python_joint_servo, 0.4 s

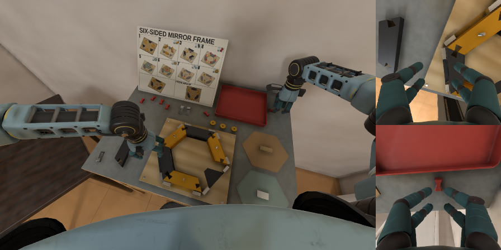R joints 82 56 -105 60 90 -73 31, 521 -486 37, -6 -12 -99, 90 -43 0, 22, tips 19 -19 131, 19 19 131, -19 19 131, -19 -19 131. L joints 85 47 -104 130 -106 76 -4, 336 115 79, 2 -4 -100, 1 -100 4, 56, tips 19 36 131, 19 -36 131, -19 -35 131, -19 35 131. Torso joints 753. Base. Head -5 58. Camera 123 -8 588, 53 -5 -85, -9 -100 0
right.servo_j([1.436, 0.976, -1.826, 1.053, 1.563, -1.282, 0.546])
right.gripper.move(0.022)
right.move_thumb(0.019, -0.019, 0.131)
right.move_index(0.019, 0.019, 0.131)
right.move_middle(-0.019, 0.019, 0.131)
right.move_ring(-0.019, -0.019, 0.131)
left.servo_j([1.485, 0.824, -1.821, 2.275, -1.843, 1.329, -0.078])
left.gripper.move(0.056)
left.move_thumb(0.019, 0.036, 0.131)
left.move_index(0.019, -0.036, 0.131)
left.move_middle(-0.019, -0.035, 0.131)
left.move_ring(-0.019, 0.035, 0.131)
torso.move(0.753)
base.move(0.000, 0.000, 0.000)
head.move(-0.088, 1.012)

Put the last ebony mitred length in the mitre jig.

right.servo_j([1.438, 0.976, -1.826, 1.053, 1.563, -1.283, 0.546])
left.servo_j([1.564, 1.044, -1.914, 2.197, -1.850, 1.362, -0.644])
left.move_index(0.019, -0.036, 0.130)
left.move_middle(-0.019, -0.036, 0.131)
left.move_ring(-0.019, 0.036, 0.131)
